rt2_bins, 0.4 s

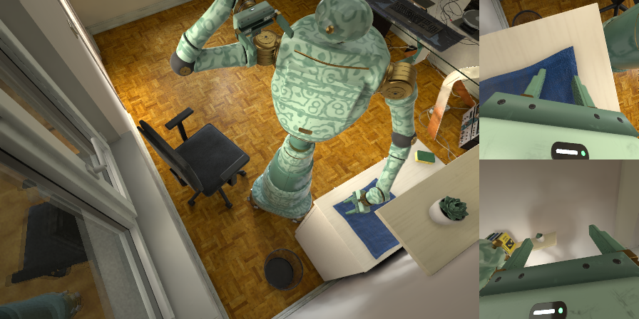R 224 -172 1720, 63 77 -9, 77 -64 -8, 110. L 235 340 831, 15 -38 -91, -93 -36 -1, 51. Camera 848 -23 2236, -43 -17 -89, -36 93 -1

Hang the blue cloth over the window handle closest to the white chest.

0 128 128 128 128 128 128 0 128 127 120 128 129 129 137
